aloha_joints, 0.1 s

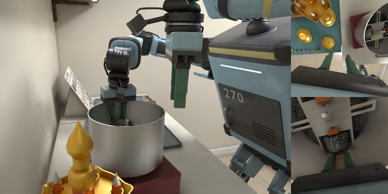R joints 128 28 -106 92 99 -86 -30, 529 -152 978, 1 -12 -99, 100 4 0, 25. L joints 145 35 -100 94 -65 96 -144, 493 178 1147, 0 0 -100, -37 -93 0, 40. Torso joints 431. Base. Camera 699 511 1261, -37 -89 -28, -93 38 2
[2.523, 0.618, -1.743, 1.637, -1.132, 1.682, -2.518, 0.37, 2.233, 0.482, -1.854, 1.606, 1.722, -1.500, -0.531, 0.22, 0.431, 0.000, 0.000, 0.000]

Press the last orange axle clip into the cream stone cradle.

[2.523, 0.618, -1.744, 1.638, -1.132, 1.682, -2.518, 0.37, 2.238, 0.475, -1.857, 1.605, 1.723, -1.515, -0.526, 0.00, 0.431, 0.000, 0.000, 0.000]
